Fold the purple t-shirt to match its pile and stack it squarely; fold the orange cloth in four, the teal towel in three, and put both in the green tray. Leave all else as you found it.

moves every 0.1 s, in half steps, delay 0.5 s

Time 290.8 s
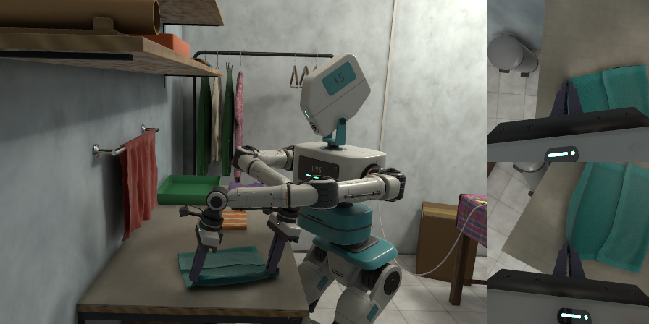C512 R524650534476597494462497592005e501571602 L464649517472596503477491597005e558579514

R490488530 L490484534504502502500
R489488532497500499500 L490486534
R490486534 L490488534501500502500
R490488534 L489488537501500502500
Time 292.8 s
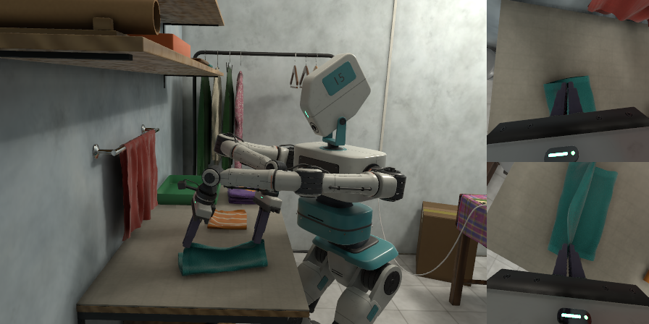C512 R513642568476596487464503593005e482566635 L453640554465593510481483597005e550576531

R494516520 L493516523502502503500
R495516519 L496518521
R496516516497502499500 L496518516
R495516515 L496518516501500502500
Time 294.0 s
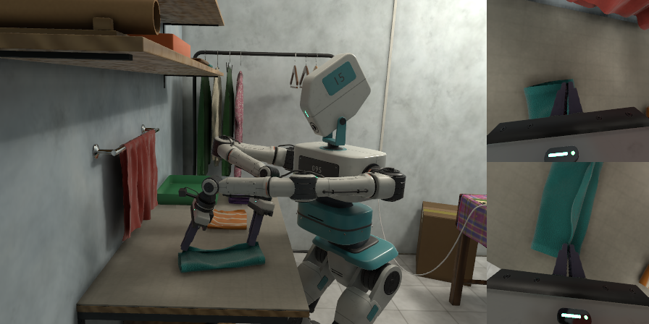C512 R510651581477596484464507593005e479571650 L450650568461591514482478596005e547582538

hold
L500500500
hold
hold
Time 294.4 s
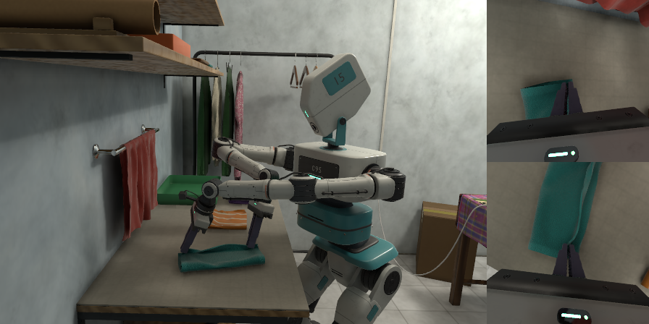C512 R509653582477596484464507593005e479572651 L449653569461591514483478596005e547584538

hold
R499502503 L496502500501500502500
R498504504 L493504500500498504500
R497506507 L490506499499498505500
R497506507500500500521 L490504499499498505521
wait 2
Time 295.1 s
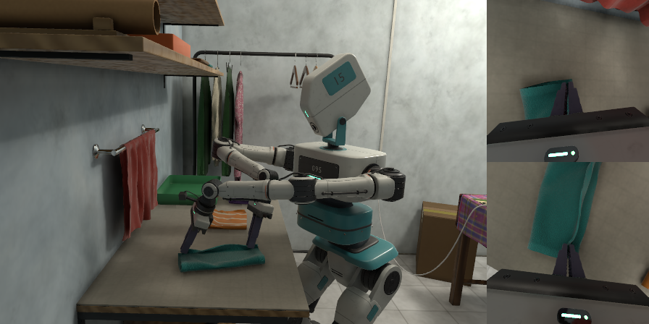C512 R509653582477596483464508593005e479573651 L449653570461591514483478596005e547584538

hold
hold
hold
hold
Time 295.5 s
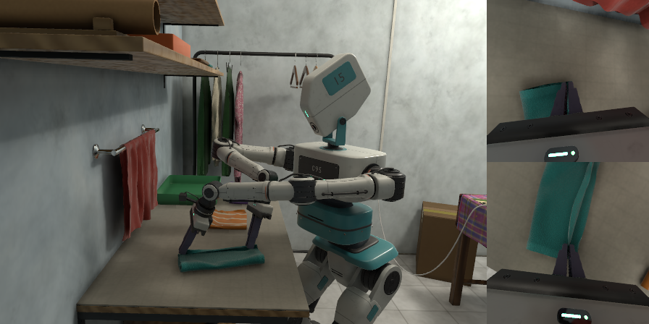C512 R509654584477596483464508593005e478573652 L447654570457589513483477596005e547584538

hold
hold
hold
R499500503 L498500501501502502500
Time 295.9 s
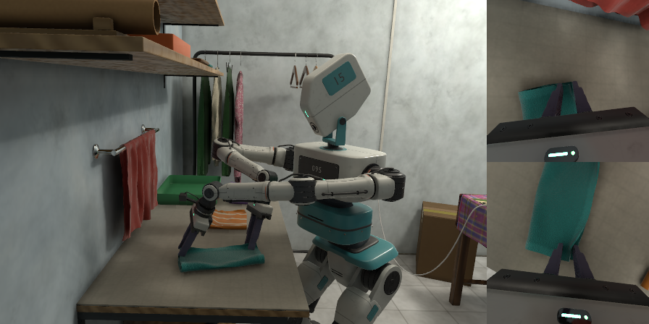C512 R509654584477596483464508593026e478573652 L447654570457589513483477596026e547584538

R499500505 L498500504
R498498508 L499498505503502501500
R497498511 L499494505
R497498511 L498490504504502500500
R497496511 L499484505505502501500
R496494509500498500500 L501478502505496501500
R498492508501496502500 L504468495506488499500
R499486505504488502500 L507456489507482496500
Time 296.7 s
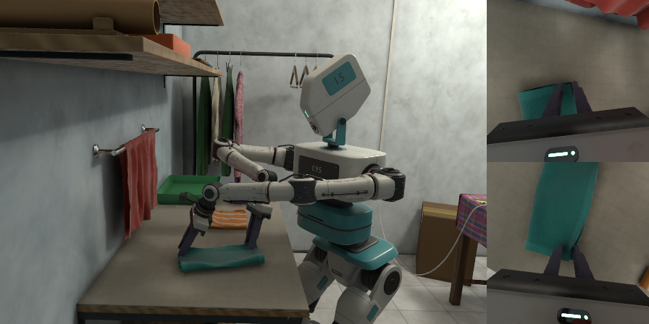C512 R508654585477596483464508593026e478573655 L447653570456589515484476596026e547585538

R499478503505482501500 L510450482508478493524
R498472501505478501500 L512454477508478493500
R499470503507476503500 L514464473506478494500
R501474502508476502500 L521470464506478494500
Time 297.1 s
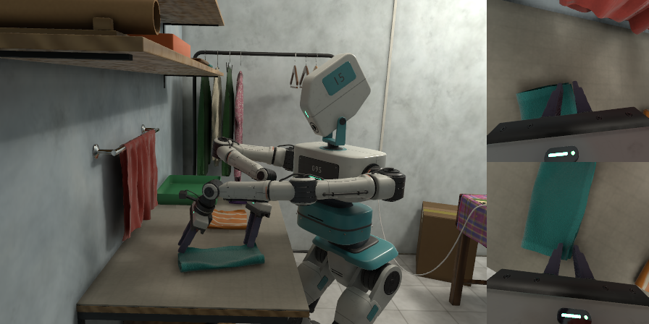C512 R508653587477596483463508593026e478573657 L447649571456588518482472594026e548582536

R500480500508478502524e504476500 L527472456507478496500
R500488500505478501500e504486502 L533474445509478495500
R502494499505478501500e502494499 L538476442508478493500
R502500499507478503500 L541478440508478493500
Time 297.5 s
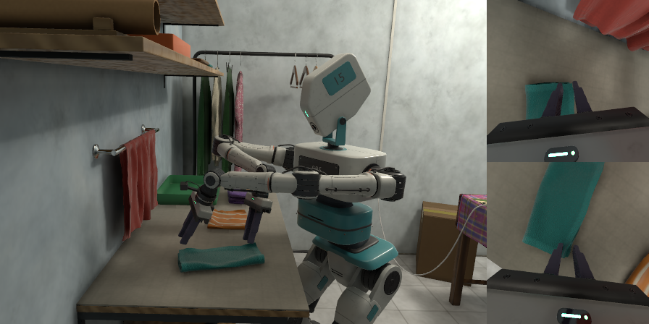C512 R507648588478596483451504587026e479569659 L449639567457589515467469589026e550576531

R501500497507476503500 L544480438506478494500
R501500497508476502500 L547482434506478494500
R503500498507478500500 L550484440508478493500
R503502498505478501500 L552486443508478493500
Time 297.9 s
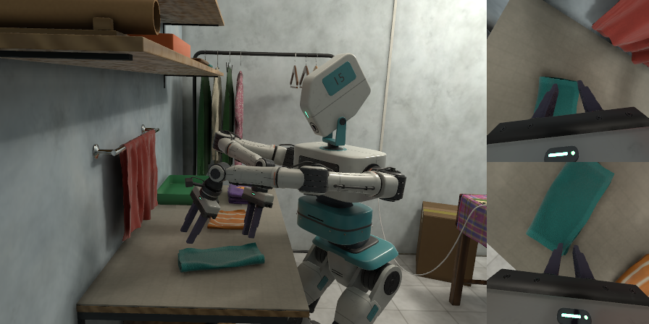C512 R508644588479597485436499577026e480566660 L455633556458590513451465580050e555570520

R502500496505478501500 L552488450506478494500e543478460
R504500495507478503500 L550490458506478494500
R506500494507478503500 L549492466508478493500
R506502494507478503500 L552494474508478493500
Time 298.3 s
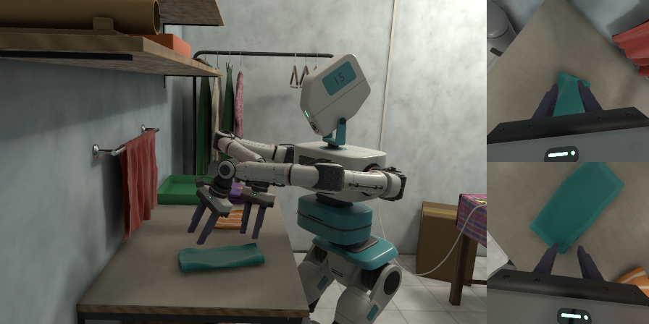C512 R508644588480597486424494564050e480566658 L465629543459591510437464569050e564566508

R505502492505478501500 L551496481508478493500
R507502491507476500500 L552496482506478494500
R508500490507476500500 L552496482506478494500
R508500490507478503500 L554496481508478493500
